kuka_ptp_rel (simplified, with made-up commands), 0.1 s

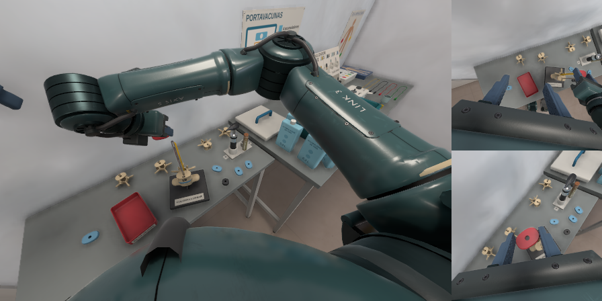R joints 102 -3 -92 94 -115 105 114, 466 57 305, 62 -24 -75, -36 -93 0, 45. L joints 108 63 -65 113 96 -105 -139, 428 281 447, 43 -7 -90, -17 -99 0, 66. Torso joints 395. Base. Camera 106 -23 564, 67 -20 -72, -29 -96 0

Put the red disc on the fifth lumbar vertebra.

R: PTP_REL {A1 1.56, A2 -1.24, A3 -0.81, A4 0.23, A5 2.47, A6 0.32, A7 2.78}
R: GRIP(40.4)
L: PTP_REL {A1 0.11, A2 -0.07, A3 0.05, A4 -0.13, A5 0.06, A6 -0.12, A7 -0.03}
SET_torso({t1 -1.0})
